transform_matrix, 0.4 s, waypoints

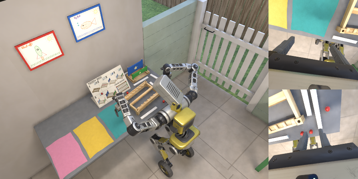R 351 -196 174, -1 1 -100, 1 -100 -1, 34. L 308 371 248, 0 0 -100, 0 -100 0, 110. Base. Camera -560 806 1606, 55 -37 -75, -62 -78 -7
right matrix: 1.000 0.008 -0.008 0.351 0.008 -1.000 0.005 -0.196 -0.008 -0.005 -1.000 0.174; gripper: 0.034
left matrix: 1.000 0.000 0.001 0.308 0.000 -1.000 -0.001 0.371 0.001 0.001 -1.000 0.248; gripper: 0.110
base: 0.000 0.000 0.000

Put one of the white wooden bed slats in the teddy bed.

right matrix: 1.000 0.024 -0.003 0.376 0.024 -1.000 0.002 -0.225 -0.003 -0.002 -1.000 0.102
left matrix: 1.000 0.000 0.000 0.308 0.000 -1.000 0.000 0.371 0.000 0.000 -1.000 0.248
